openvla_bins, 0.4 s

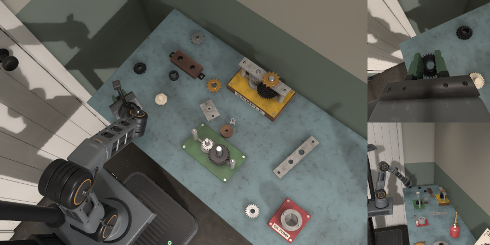R -226 -89 1270, -39 -48 79, 83 -56 6, 27. Base. Camera 1251, -10 -29 -95

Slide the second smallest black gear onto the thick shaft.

183 161 92 131 139 161 0 128 128 128
